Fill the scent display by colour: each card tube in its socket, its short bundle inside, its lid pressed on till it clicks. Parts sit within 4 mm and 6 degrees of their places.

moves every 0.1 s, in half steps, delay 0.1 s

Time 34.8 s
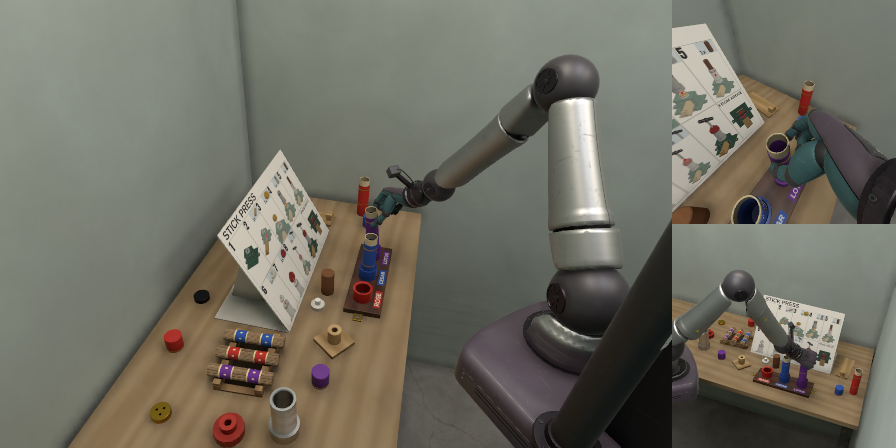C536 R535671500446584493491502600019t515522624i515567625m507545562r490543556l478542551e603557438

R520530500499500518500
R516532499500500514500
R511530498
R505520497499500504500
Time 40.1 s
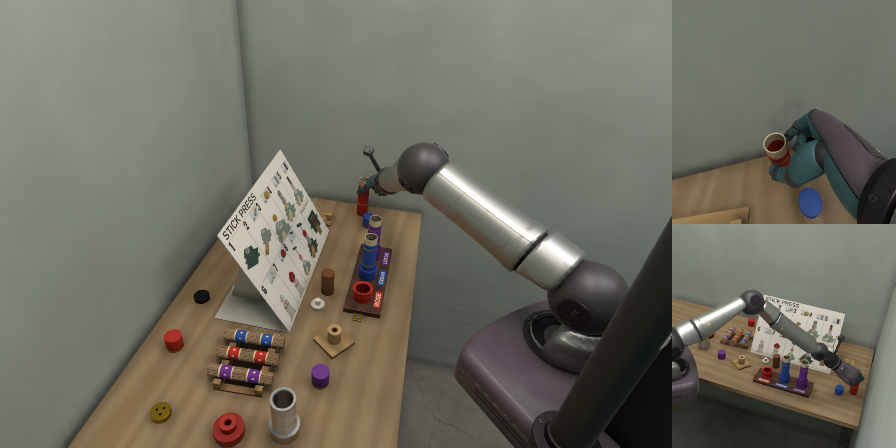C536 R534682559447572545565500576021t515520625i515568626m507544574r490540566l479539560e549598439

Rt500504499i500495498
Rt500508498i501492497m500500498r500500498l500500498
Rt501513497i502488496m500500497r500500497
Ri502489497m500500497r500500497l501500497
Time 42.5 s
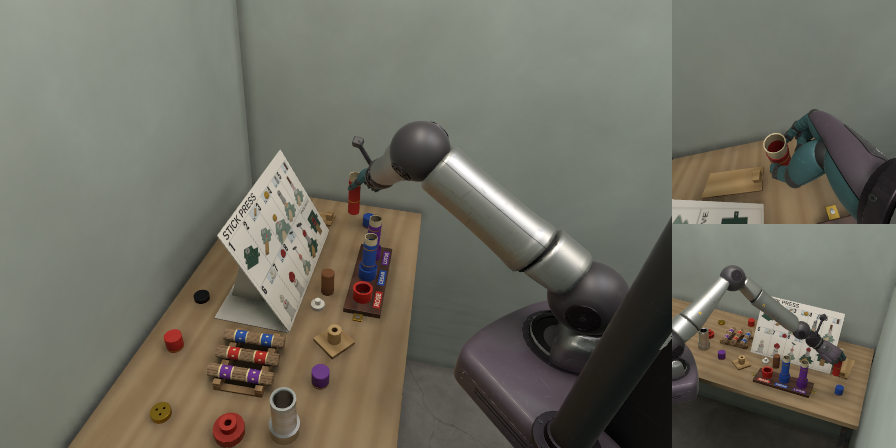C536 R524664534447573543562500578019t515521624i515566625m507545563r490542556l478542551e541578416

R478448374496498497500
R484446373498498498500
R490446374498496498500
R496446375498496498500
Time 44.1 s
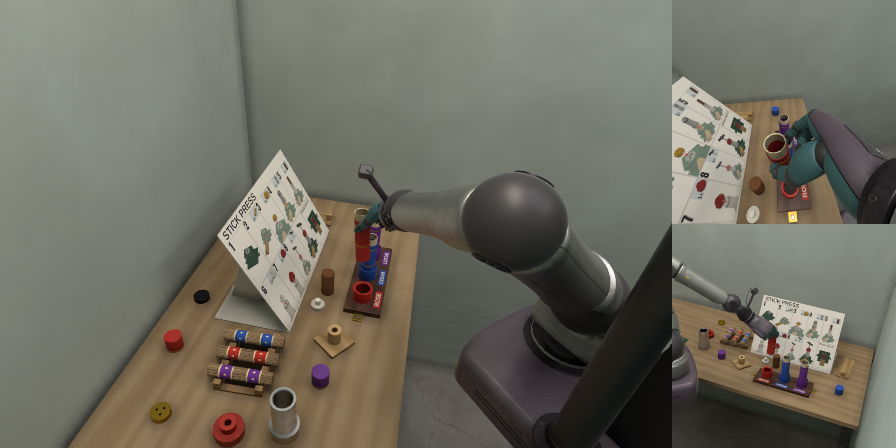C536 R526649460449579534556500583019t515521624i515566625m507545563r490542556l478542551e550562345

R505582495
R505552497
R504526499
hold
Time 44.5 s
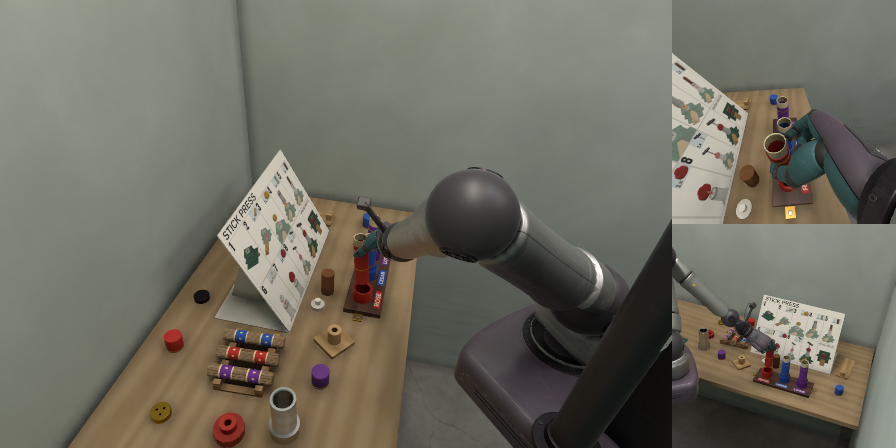C536 R526664459449579534555500584019t515521624i515566625m507545563r490542556l478542551e543565353

hold
hold
hold
R506506499498500500500
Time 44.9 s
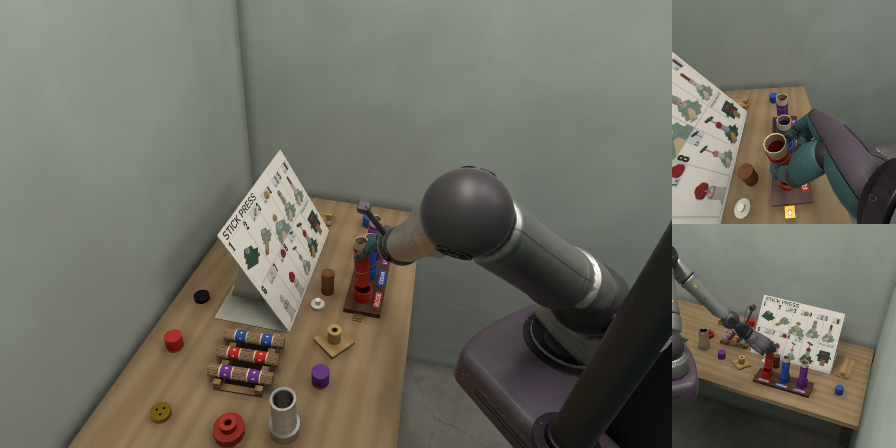C536 R526666459449579533555500584019t515521624i515566625m507545563r490542556l478542551e543566354

R510512500496500501500
R512518500
R508518501
R502518502
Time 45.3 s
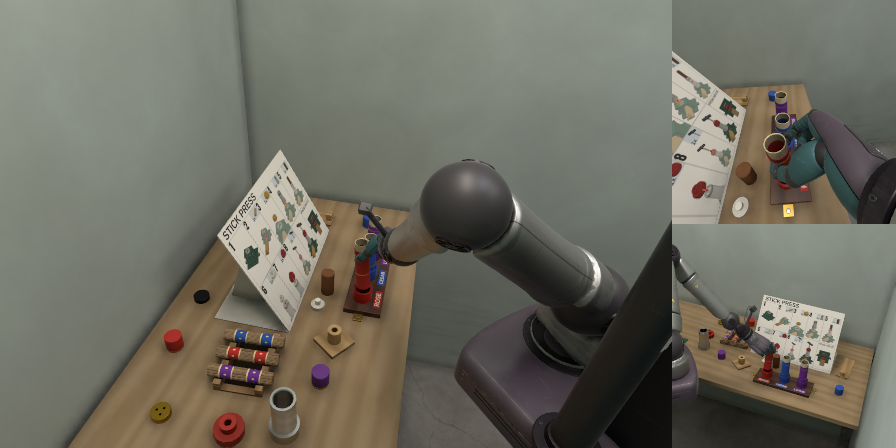C536 R527667459449580532555501584019t515521624i515566625m507545563r490542556l478542551e543564357

R498518502
R502516500503500505500
R509518495506500509500
R518524491508500514500
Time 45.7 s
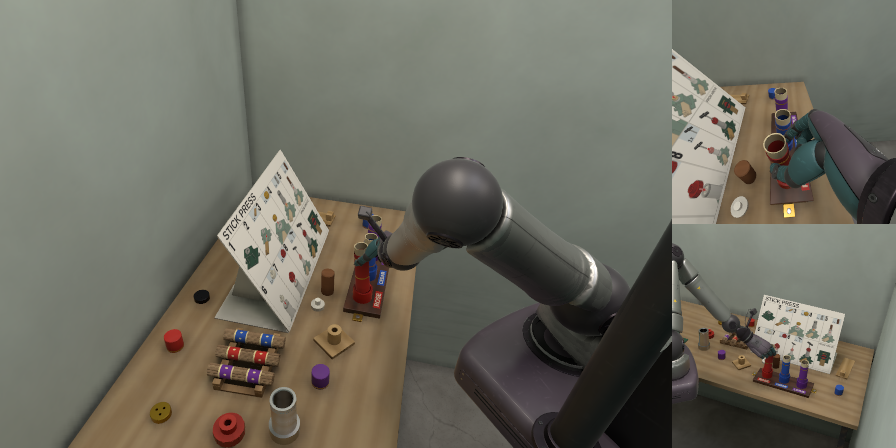C536 R527671460448579532555502584019t515521624i515566625m507545563r490542556l478542551e541566360

R520530489509500516500
R516532491
R509530494505500507500
R505520497
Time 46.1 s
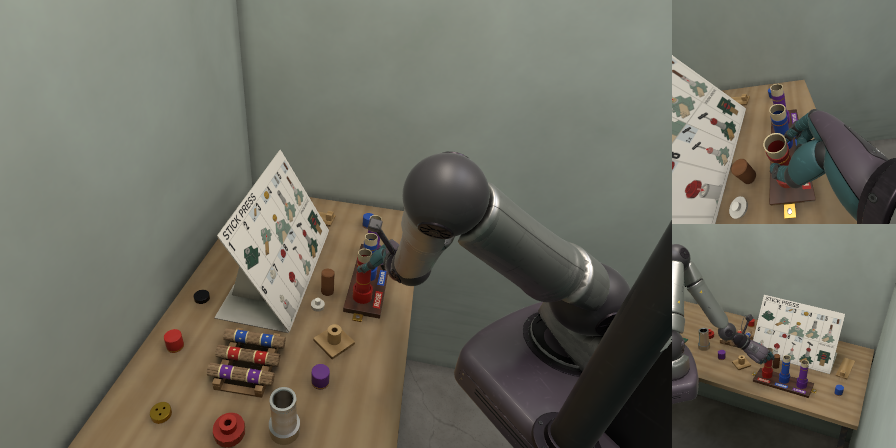C536 R529675458443574536555502584019t515521624i515566625m507545563r490542556l478542551e539567365

R504510499
hold
hold
hold
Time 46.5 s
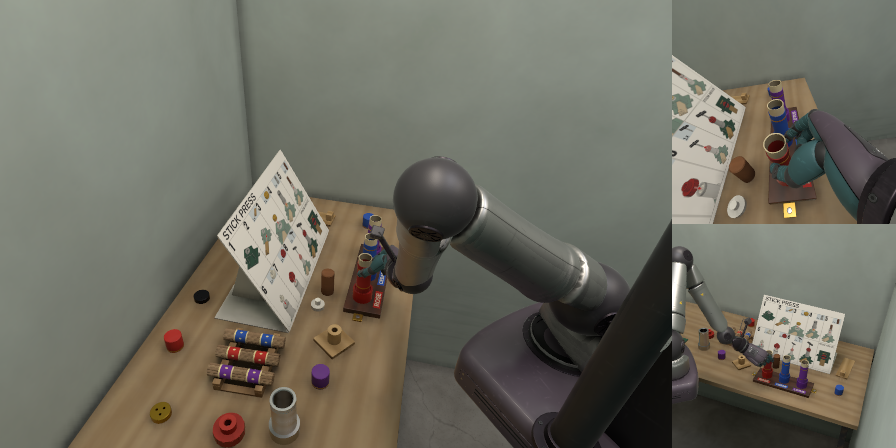C536 R529678458442572537554501584019t515521624i515566625m507545563r490542556l478542551e537569367

hold
hold
R502500500
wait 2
Re504494513
Re511480532
Re517470552
R502500500e523464563
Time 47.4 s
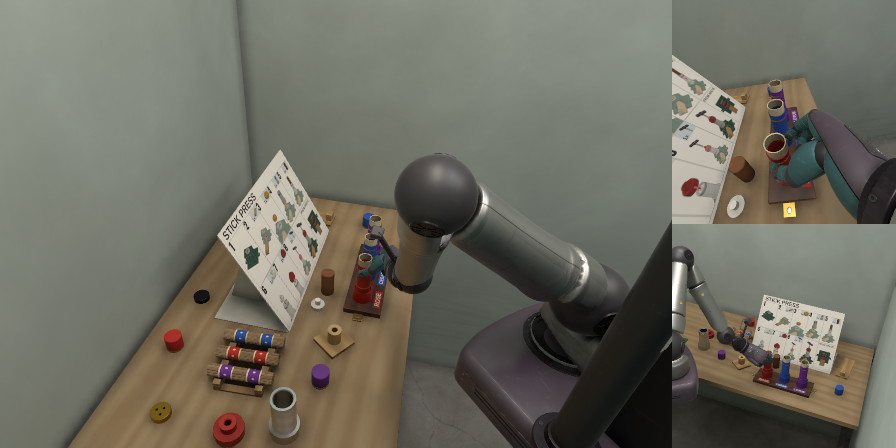C536 R529678458442573537555501584019t516521624i515566625m507545563r490542556l478542551e537568369

Re526464570
Re530466572
Re532468575
Rt501508499i501493498e531474568
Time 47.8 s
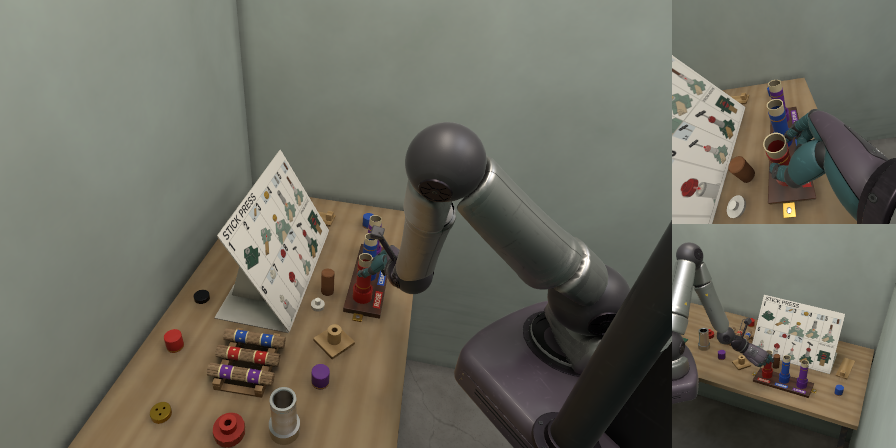C536 R529678458442573537555501584019t516521624i516566625m507545563r490542556l478542551e542562380

R502498500t500502500i500498500
R502492500t500498500i500502500
R502478498t500497500i500504500
R500456498498498500500t500494500i500508500m500500501r500500501l500500501
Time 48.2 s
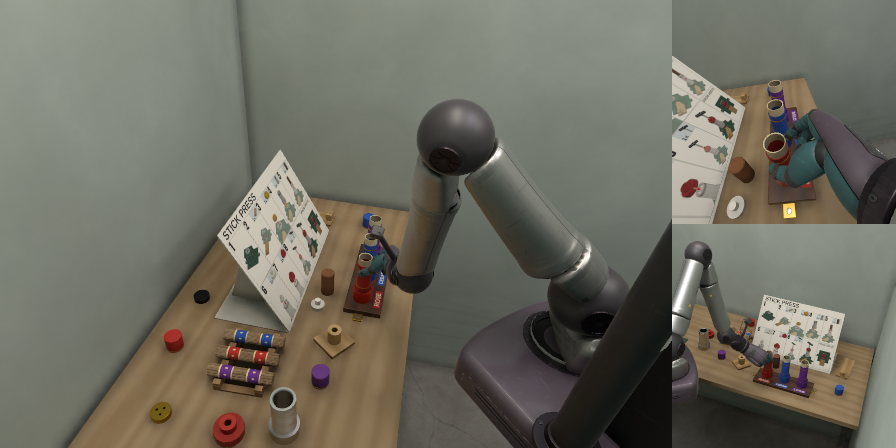C536 R529678458442573537555501584021t516520624i515567626m507545563r490542556l478542551e546559388

R494422497497494493500t499495500i500508500m500499505r500500503l500499504
R480408488496490487500t499500500m500498507r500499503l500499503
R447434468493486481500i500502500m499499507r500498507l501498505
R416478447492482476500m499500506l500500503
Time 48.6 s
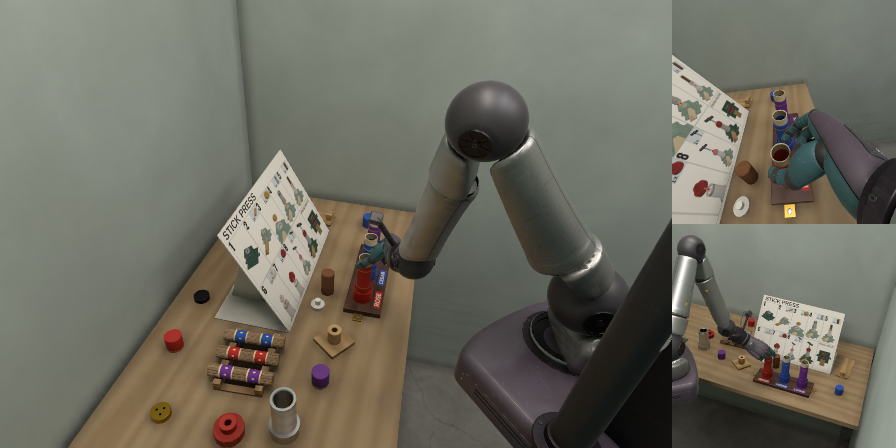C536 R528667458444575534552500585030t515515624i515576626m507544568r490542559l478541554e555550383

R397518429492480476500r500500504l500500503
R395540418492480476500r500500502l500500502
R400548411492482478500m500500501r500500502
R407550406492482478500
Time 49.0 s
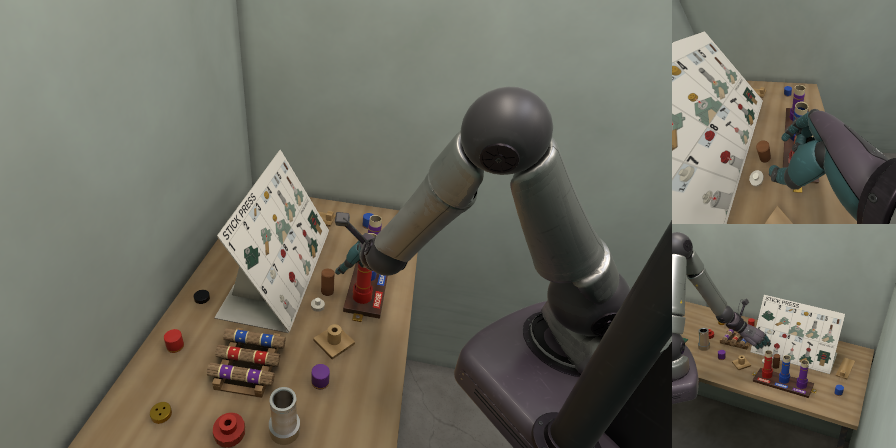C536 R513667447451583525543498590028t515517624i515577626m506543574r490541564l478540558e554550373

R412550399492482478500l501500501
R417548394491482480500
R422546389493482483500l501499501
R429546384493482483500e464536484
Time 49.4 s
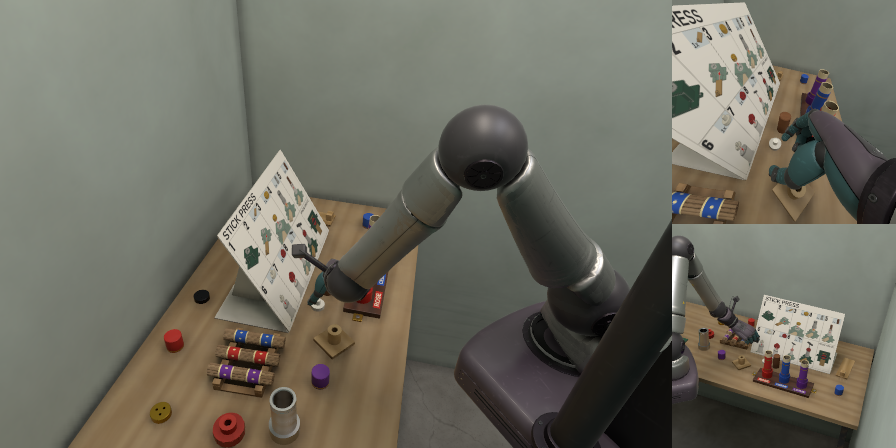C536 R498676431460590517534497594028t515517624i515577626m506543574r490540566l479540559e549555372

R434544379493482483500e465538480
R440544378493482483500e467538478
R448542379493484484500
R455538388492486486500
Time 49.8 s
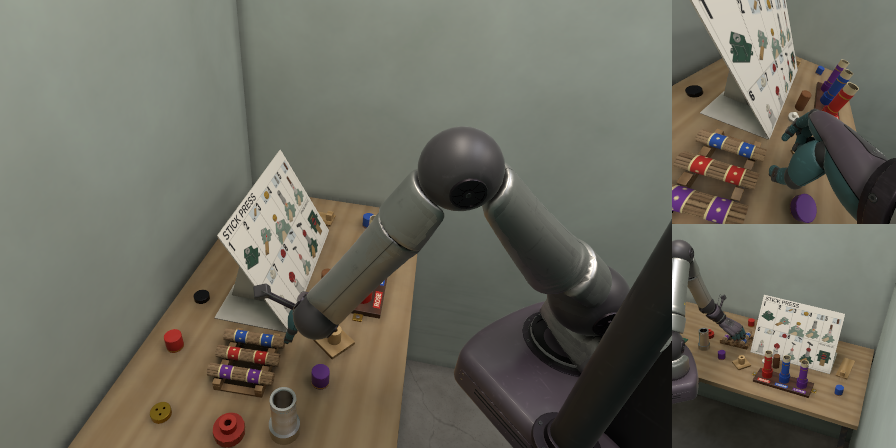C536 R486684411468594510524498597028t515517624i515577626m506543574r490540566l479539560e543561369

R467528411494488491500
R476518439497492493500
R490510466
hold
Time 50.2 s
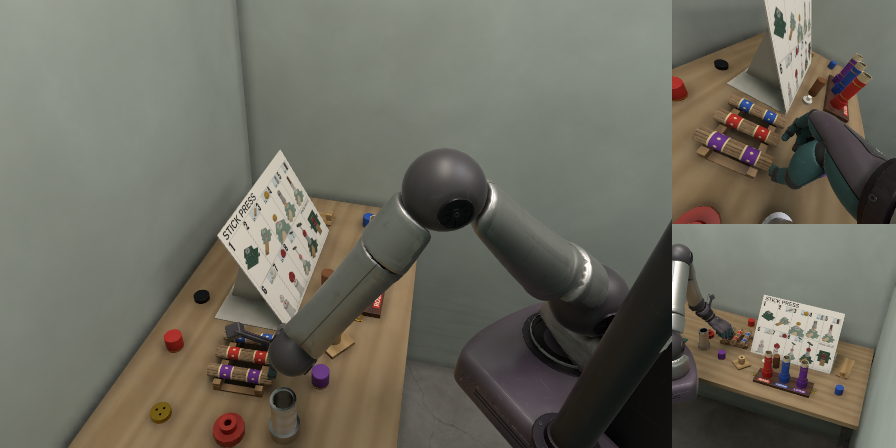C536 R479690394474597505516500599028t515517624i515577626m506543574r490540566l479539560e539567366

hold
hold
R500506500t500502500i500497500
R498514502498498500500t500505500i500495500
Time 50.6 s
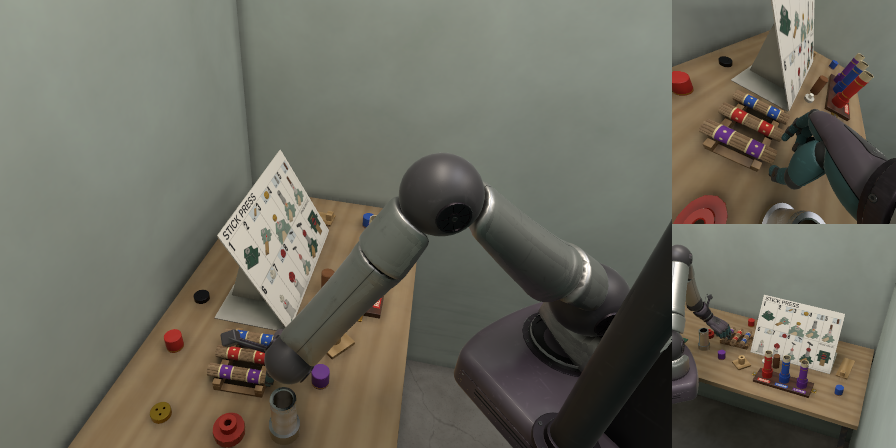C536 R479690393475597504516500599028t515517624i515577626m506543574r490540566l479539560e538567366

R494528501
R491538503t500504499i500496499
R494540501t500502500i500498500
R496532501t500503500i500496500
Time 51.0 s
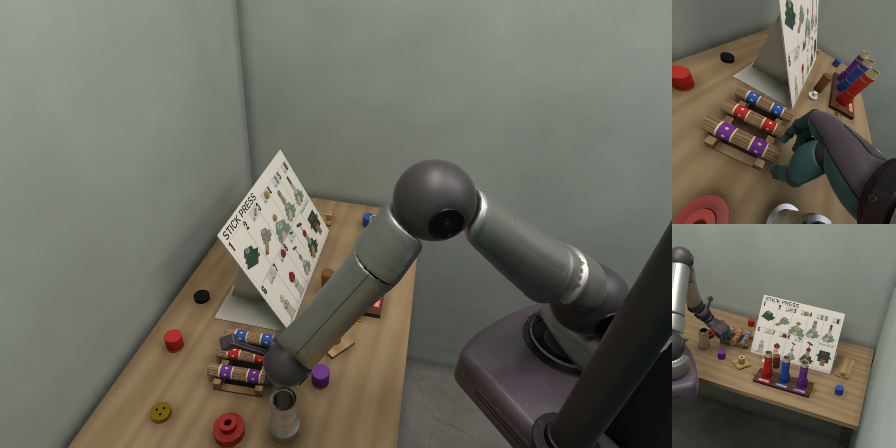C536 R478694393475597503515500599021t515522624i516572625m506543574r490540566l479539560e536570366

R500518500t500506499i500492499m500500497r500500497l500500498
Rt499499500i499501500m500500501r500499500l499500500
Rm500500501r500500501l500500501
hold
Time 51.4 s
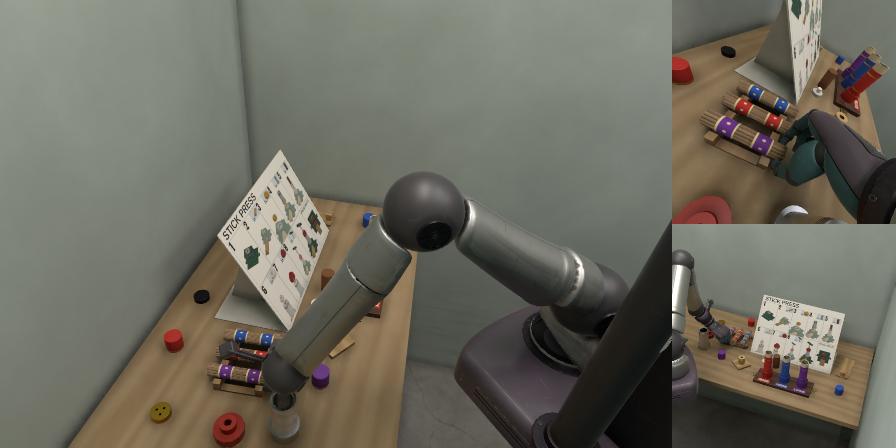C536 R477699393475597503515500599014t515526624i515567625m506543573r490540565l479539558e534574366

Rt500499500i500501500
hold
Rt500505500i500495500
hold
Ri500495500
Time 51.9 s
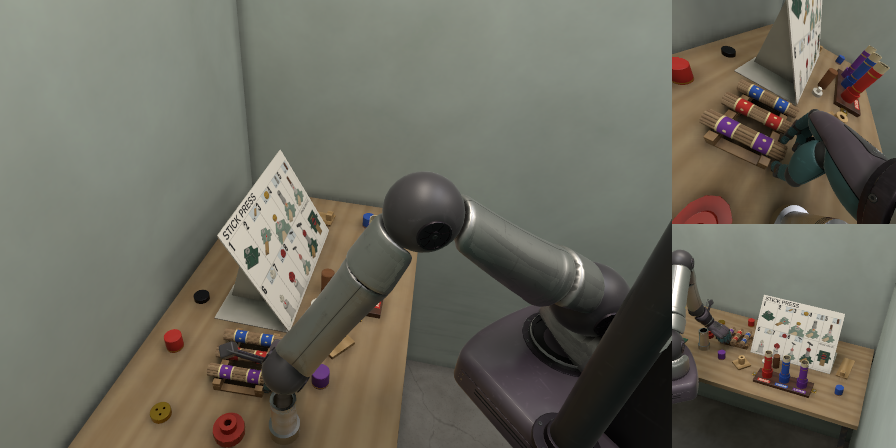C536 R477699393475597503515500599016t515525624i515569626m506543574r490540566l479539560e534574366

Rt500503500i500495500
Rt501500500i500498500
Rt501504499i501495498m500500499r500500498l500500498
R502490500502500502500t501505499i501495498m500500497r500500497
R502476500501500504500t500507499i500494499r500500497l501500497
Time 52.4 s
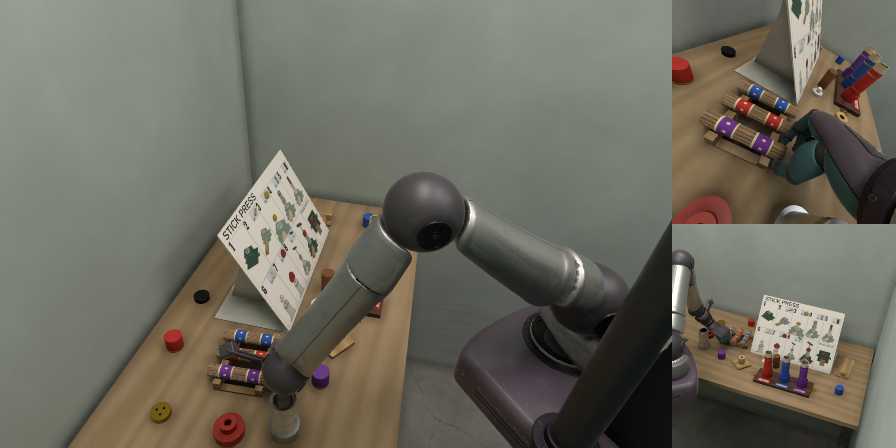C536 R477699393475597503515500599013t515527624i515565626m506543574r490540566l479539559e534574366

R498448500503500509500m500500497r500500497
R496416501504500513500m500500497r500500497l501500497
R489388502505500519500m500500497r500500497
R481370503504500521500i501494498m500500497r500501498l500501498
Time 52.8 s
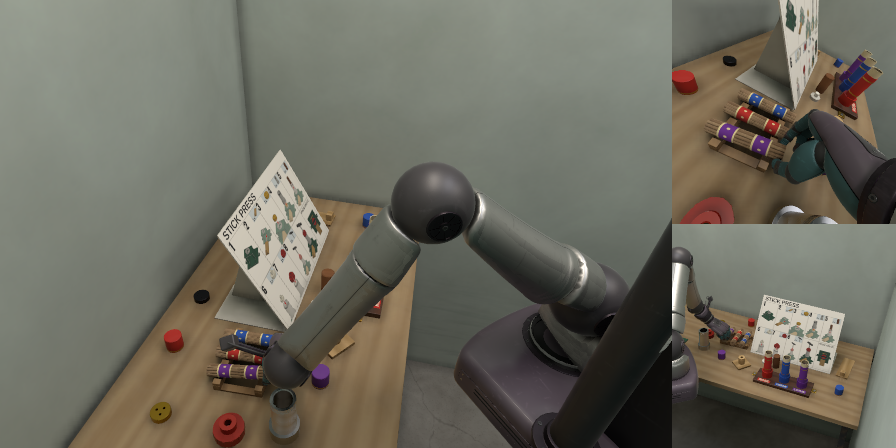C536 R476689393470595505515500599012t515528624i515565626m506543569r490540561l479539556e540566366

R469366505504500523500e560434503
R454370506504500523500e550446505
R444376508502500523500m500501499r499501499l500501499e541458507
R439376510502500521500e536464513
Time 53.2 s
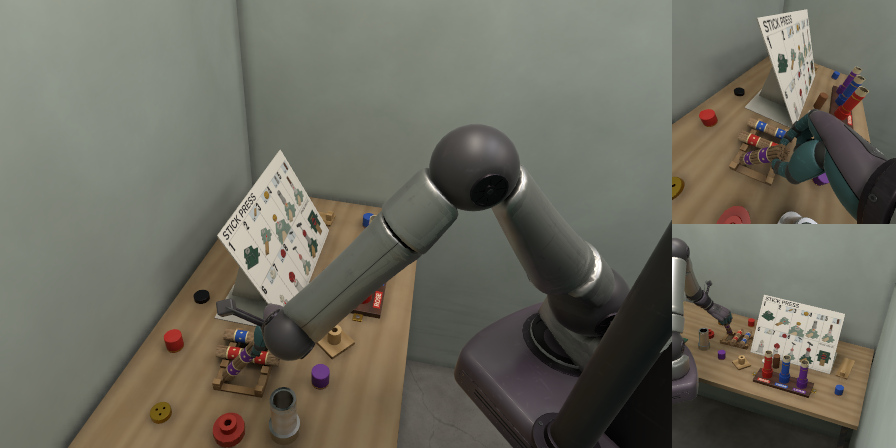C536 R471670394459591507515499599012t515527624i515565625m506543567r490541560l479540554e547557367

R467384527501502516500e544462518
R511402553502502513500e555454522
R553426578501504508500e567450526
R579446595501504508500
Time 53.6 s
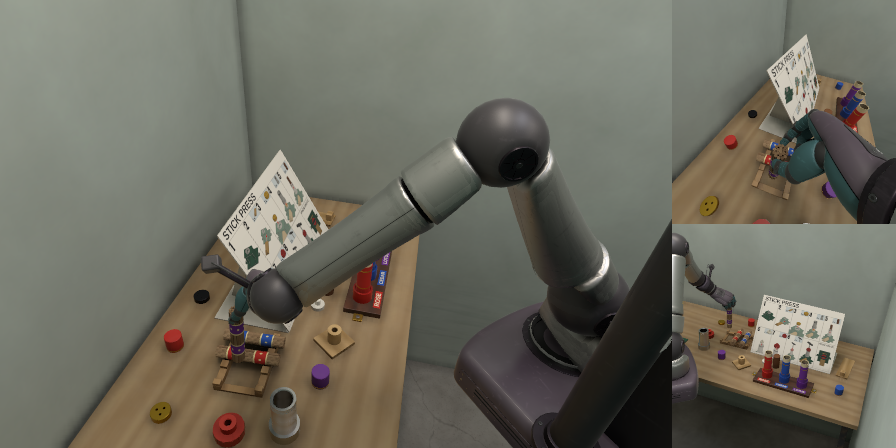C536 R464651398450587508516500599012t515527624i515565625m506544566r490542559l478541553e555550369

R587462603501506506500
R591470607503506507500
R593474608503506507500
R595476608
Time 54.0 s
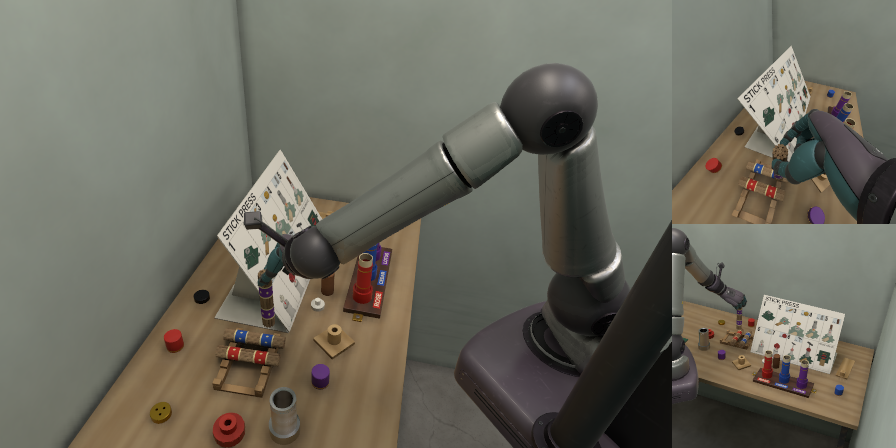C536 R479643417447584510519500598012t515527624i515565625m506544566r490542559l478541553e570541375

R595476608501504506500
R595476608501506506500
R593476608501506506500
R593478608501506504500e547484510
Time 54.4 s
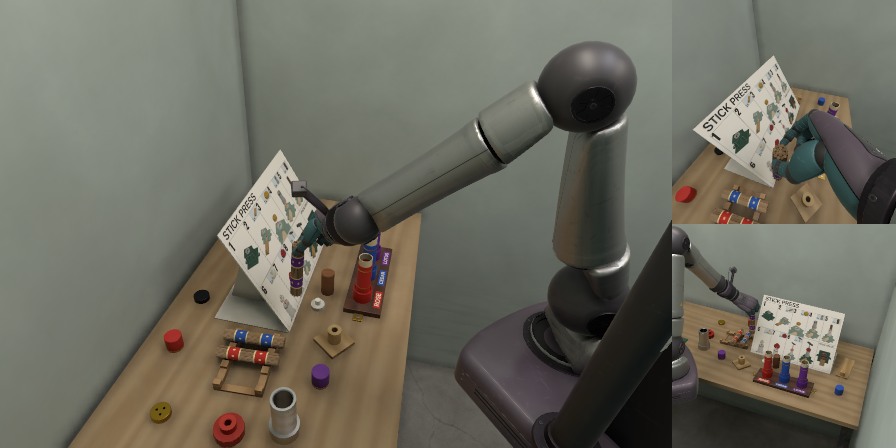C536 R492639433444582512521500598012t515527624i515565625m506544566r490542559l478541553e578537379

R593478608501506504500
R593478608503504507500
R595476608503504507500
R595476608503504507500
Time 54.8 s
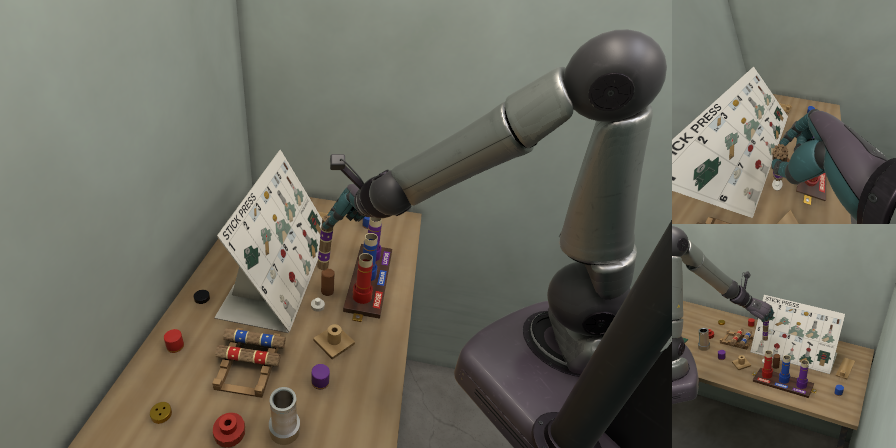C536 R507636452442580514524500597012t515527624i515565625m506544566r490542559l478541553e585535381

R595476608501506506500
R595478608501506506500
R589480603
R581482593501504504500
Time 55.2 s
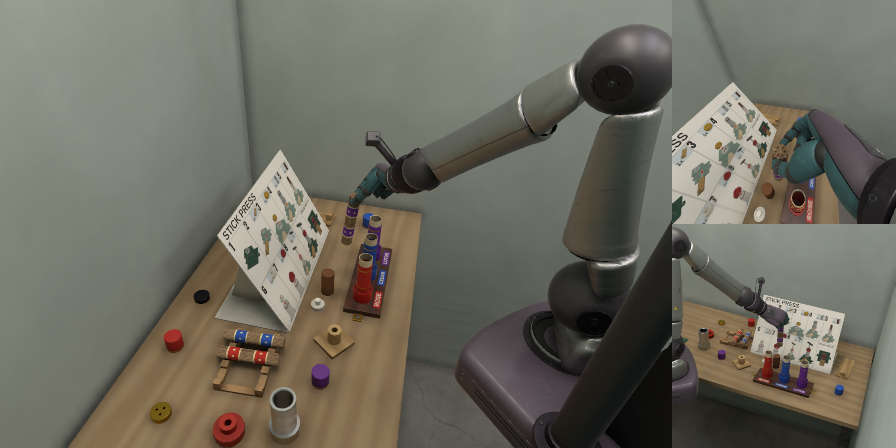C536 R522632470440578517526500597012t515527624i515565625m506544566r490542559l478541553e589534383

R573486582501504504500e525500541
R566490575501504504500e532500548
R563494570501504504500e536502551
R561498568501504504500e539504554
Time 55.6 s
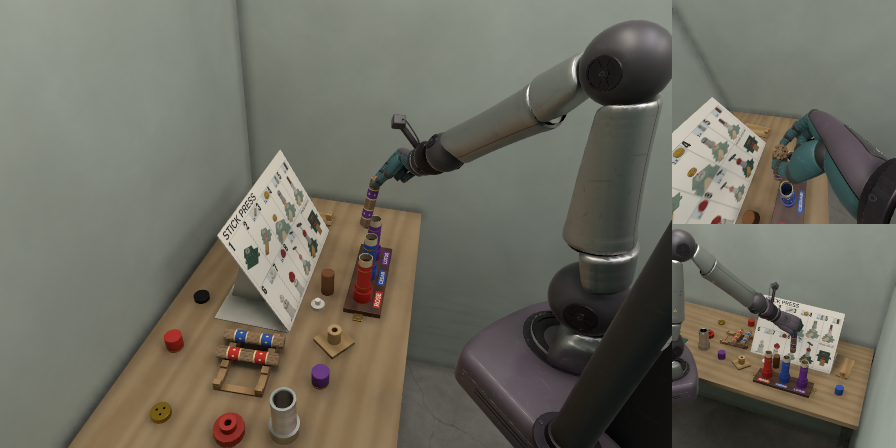C536 R534629485438576518528500596012t515527624i515565625m506544566r490542559l478541553e593534390

R555504558501504504500e540506552
R545510546e534508549
R529512530501502504500e524508537
R516508515502500502500e514504523
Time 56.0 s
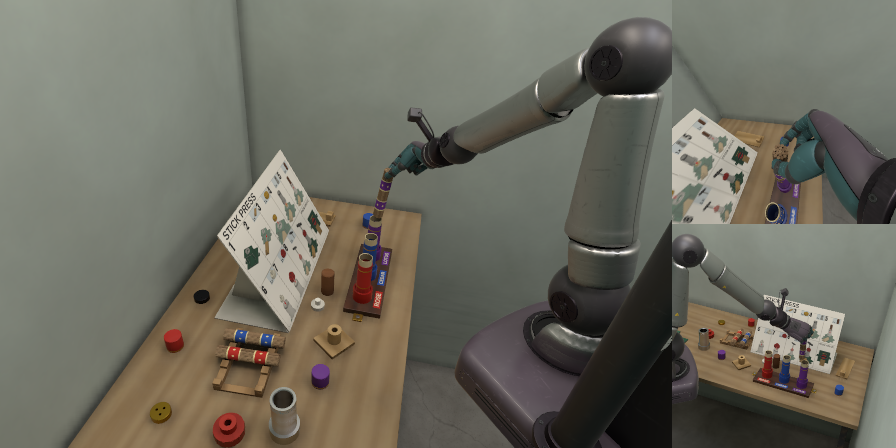C536 R543630495437575520530500595012t515527624i515565625m506544566r490542559l478541553e599535399

hold
hold
hold
hold
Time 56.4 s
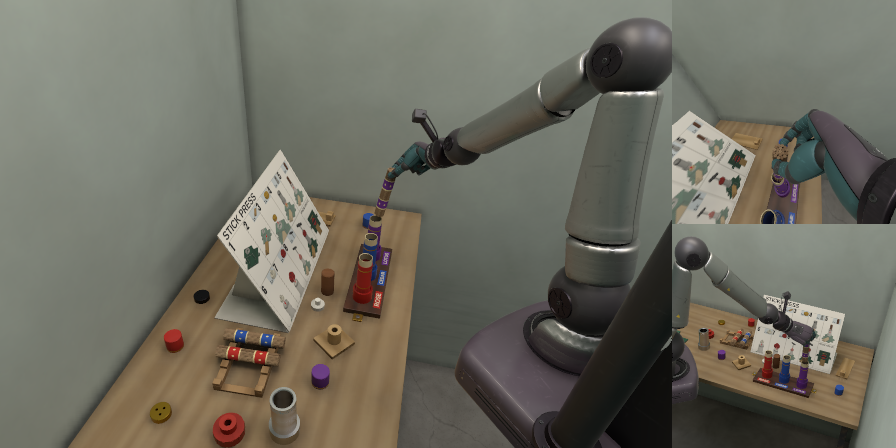C536 R545631497436574520530500595012t515527624i515565625m506544566r490542559l478541553e601536402

hold
hold
R494504501
R485512503
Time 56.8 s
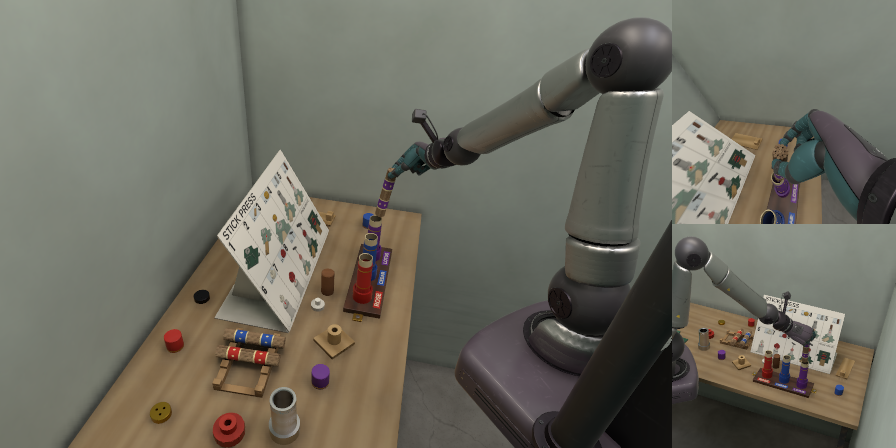C536 R545631497436574520530500595012t515527624i515565625m506544566r490542559l478541553e601536402

R485520503
R492524501
R498522500500500498500
R498520500499500494500
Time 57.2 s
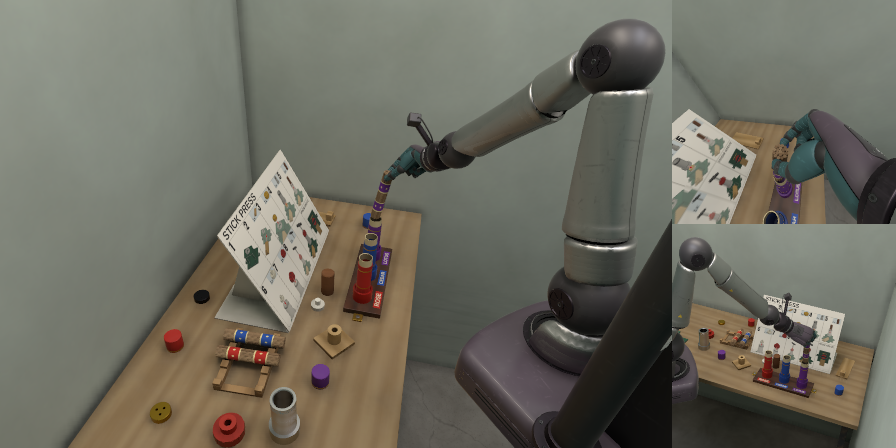C536 R542635498436574520530500595012t515527624i515565625m506544566r490542559l478541553e599537405

R491518503496500487500
R485516505495502483500
R479520504494500479500
R477536506494500479500
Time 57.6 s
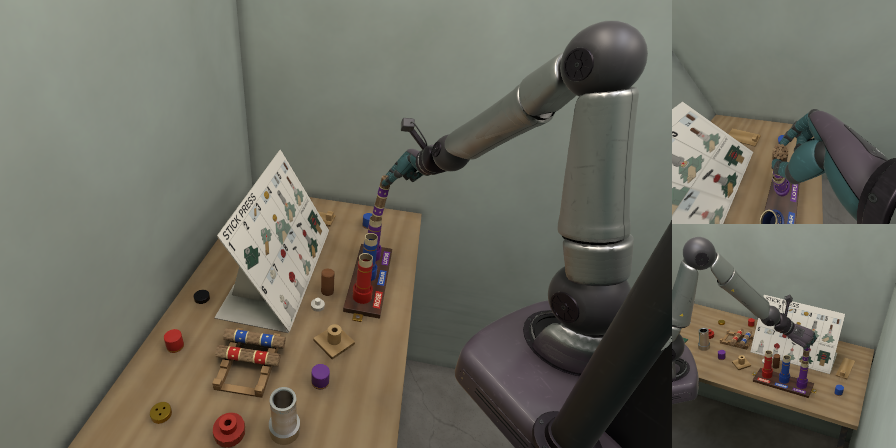C536 R541638499442579518530500595012t515527624i515565625m506544566r490542559l478541553e589538404

R479558504495500483500
R487586504e454534551
R498602502499500494500e486538579
R504606499e502540590
